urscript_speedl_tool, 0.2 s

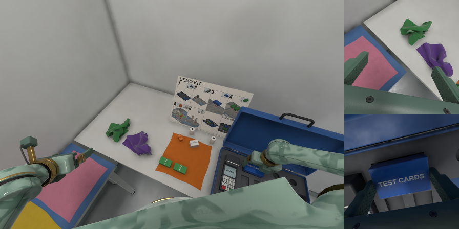R 410 693 209, 1 100 1, 92 0 -39, 90. L -358 471 190, -13 74 65, 98 1 19, 110. Base. Head -12 52. Camera 749, 0 78 62, 100 0 0

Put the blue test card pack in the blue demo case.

speedl(in_tool([-0.001, 0.002, 0.021, 0.00, 0.00, 0.00]), a=5) # right
rq_move(56) # right
speedl(in_tool([0.000, 0.000, 0.000, 0.00, 0.00, 0.00]), a=5) # left
rq_move(0) # left
set_base([0.000, 0.000, 0.00])
set_head([0.00, 0.00])
